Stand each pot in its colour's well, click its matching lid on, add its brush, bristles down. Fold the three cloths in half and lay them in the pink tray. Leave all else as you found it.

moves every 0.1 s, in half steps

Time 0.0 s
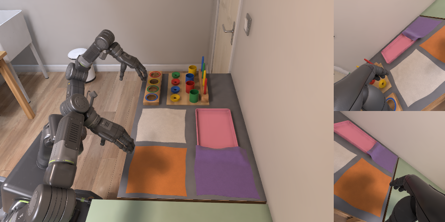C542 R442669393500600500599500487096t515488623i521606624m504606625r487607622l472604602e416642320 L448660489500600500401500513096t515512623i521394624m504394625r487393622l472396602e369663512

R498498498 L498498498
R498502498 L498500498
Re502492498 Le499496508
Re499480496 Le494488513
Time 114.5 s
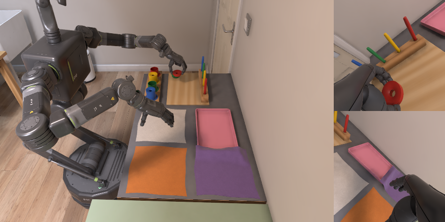C542 R479668421500600500599500512096t515488623i521606624m504606625r487607622l472604602e390630373 L503694558500600500400500500047t515485625i523423625m506424625r490457556l478459551e426667611

L426468552e446466567
L424482556500498502500e434466568
L421494558500496502500e426462564
L419498557e418448565
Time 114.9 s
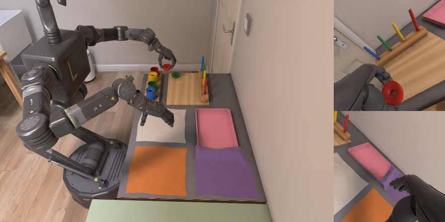C542 R479668421500600500599500512096t515488623i521606624m504606625r487607622l472604602e390630373 L488691568500600500400500498047t515485625i523423625m506424625r490457556l478459551e412659626

L419500557500498500500
L424502552500498500500
L431506547500498502500
L444514537
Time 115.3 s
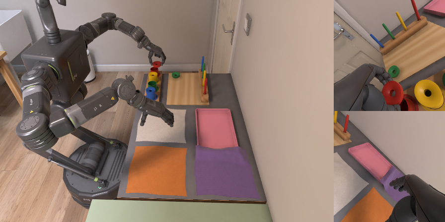C542 R479668422500600500599500512096t515488623i521606624m504606625r487607622l472604602e390630373 L471692581500600500400500496047t515485625i523423625m506424625r490457556l478459551e394643637

L465524521
L479526509
L490518503
L496508501
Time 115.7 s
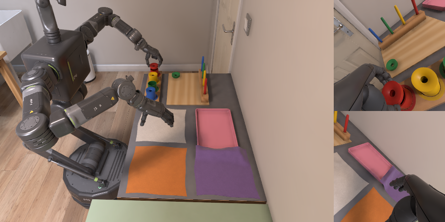C542 R479668422500600500599500512096t515488623i521606624m504606625r487607622l472604602e390630373 L467697583499600500400499496047t515485625i523423625m506424625r490457556l478459551e389635639

hold
L500500500
hold
hold
L500500500
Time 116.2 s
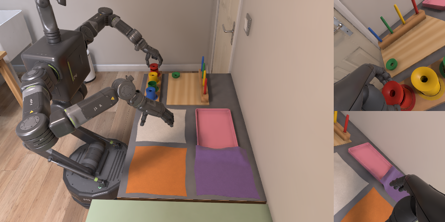C542 R479668422500600500599500512096t515488623i521606624m504606625r487607622l472604602e390630373 L467697583499600500400499496047t515485625i523423625m506424625r490457556l478459551e389635639

L500504500502500498500
L500506500
L500508498
L500506500
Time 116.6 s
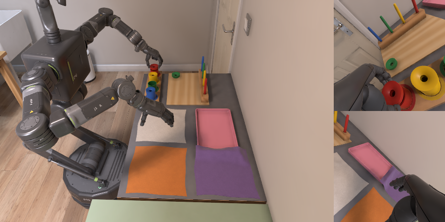C542 R479668422500600500599500512096t515488623i521606624m504606625r487607622l472604602e390630373 L467699583500600501400500496047t515485625i523423625m506424625r490457556l478459551e389636639

L498504500
L498504500
L498504500
hold
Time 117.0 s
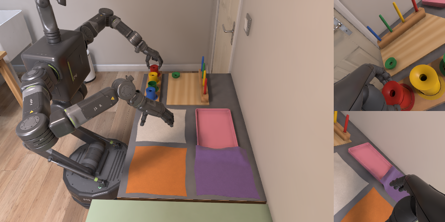C542 R479668422500600500599500512096t515488623i521606624m504606625r487607622l472604602e390630373 L467700583500600501400500496047t515485625i523423625m506424625r490457556l478459551e389637639

hold
hold
L500502498
L500504498
L498504500
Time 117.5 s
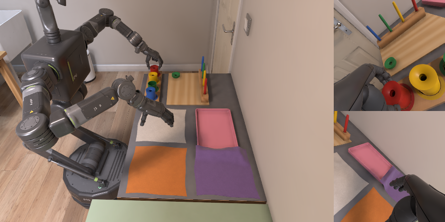C542 R479668422500600500599500512096t515488623i521606624m504606625r487607622l472604602e390630373 L467701583500600501400500496047t515485625i523423625m506424625r490457556l478459551e389637639

L498504500
L498508500
L498510500
L498514500
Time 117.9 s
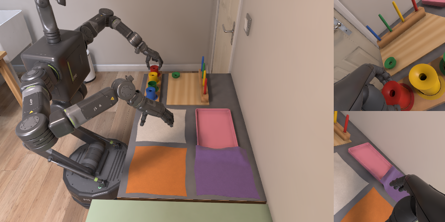C542 R479668421500600500599500512096t515488623i521606624m504606625r487607622l472604602e390630373 L467701583500600501400500496047t515485624i523423625m506424625r490457556l478459551e389637639

L500516500
hold
L498514500
hold
hold
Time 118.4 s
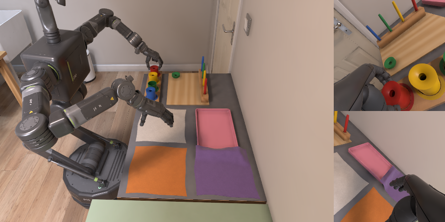C542 R479668421500600500599500512096t515488623i521606624m504606625r487607622l472604602e390630373 L467701583501600501400501496047t515486624i523424625m506424625r490457556l478459551e389637639

L498506500
L498500500
L498494500
L498488500
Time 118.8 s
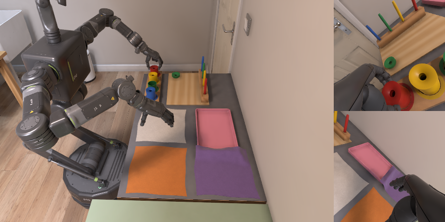C542 R479668422500600500599500512096t515488623i521606624m504606625r487607622l472604602e390630373 L467701583500600501400500496047t515486624i523423625m506424625r490457556l478459551e389637639

L500486500
L500488498
hold
hold
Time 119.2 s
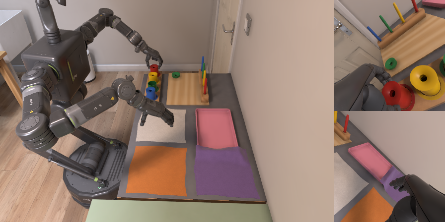C542 R479668422500600500599500512096t515488623i521606624m504606625r487607622l472604602e390630373 L467699583500600501400500496047t515486624i523423625m506424625r490457556l478459551e389637639

hold
L500502502
L500506502
L500508502
L498506500
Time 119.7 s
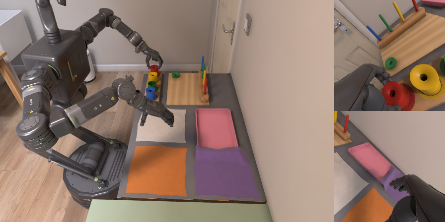C542 R479668422500600500599500512096t515488623i521606624m504606625r487607622l472604602e390630373 L467701583500600501400500496047t515486624i523423625m506424625r490457556l478459551e389637639

L498504498
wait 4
Lt502474495i499513498m500513497
Lt501491499i500504499m500504499
Lt500501500i500499500m500499500
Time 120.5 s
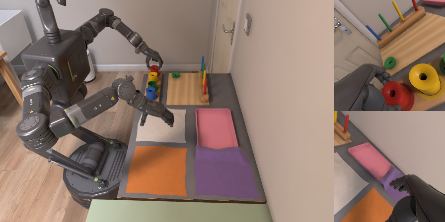C542 R479668422500600500599500512096t515488623i521606624m504606625r487607622l472604602e390630373 L467701583500600501400500496048t515486624i524423625m506424625r490457556l478459551e389637639

Lt500501500m500499500
Lt500501500i500499500m500499500
Lt500502500i500498500m500498500
Lt500505500i500494500m500495500r500501501l500501501
Lt500509500i500489500m500489500r500501502l501502503
Lt500511500i500487500m500487500r500502506l501502505
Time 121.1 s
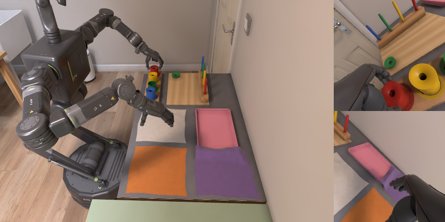C542 R479668422500600500599500512096t515488623i521606624m504606625r487607622l472604602e390630373 L467701583500600501400500496062t515493624i524415625m506416626r490458557l478460552e389637639

Lt500507500i500492500r500501504
Lr500503504
Lr500502503l500500502
Lr500501503
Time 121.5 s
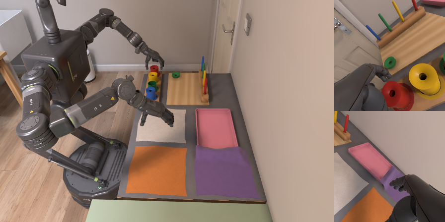C542 R479668422500600500599500512096t515488623i521606624m504606625r487607622l472604602e390630373 L467701583500600501400500496078t515500624i524407625m506407625r490460562l479461556e389637639

Lt500499500l500500502
Lr500500502
Lr500499502l501500502
hold
L500496500
L500484500
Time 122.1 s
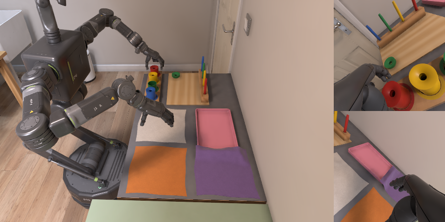C542 R479668422500600500599500512096t515488623i521606624m504606625r487607622l472604602e390630373 L467701583500600501400500496077t515499624i524407625m506407625r490460566l479461559e389637639

L500472500
L508464499
L524462499
L555476498
